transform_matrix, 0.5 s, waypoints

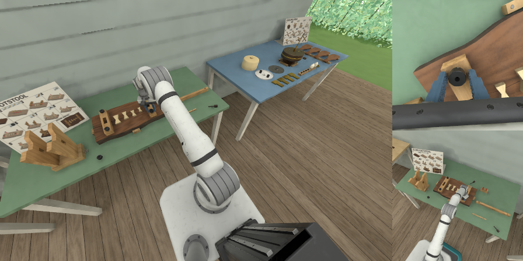R 742 96 91, 0 0 -100, 27 96 0, 37. Base. Camera -11 117 777, 52 -27 -81, -46 -89 0
matrix: -0.963 0.271 0.004 0.742 0.271 0.963 -0.004 0.096 -0.005 -0.002 -1.000 0.091; gripper: 0.037
base: 0.000 0.000 0.000

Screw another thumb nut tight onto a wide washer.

matrix: -0.941 0.339 0.004 0.742 0.339 0.941 -0.005 0.096 -0.005 -0.003 -1.000 0.091; gripper: 0.001
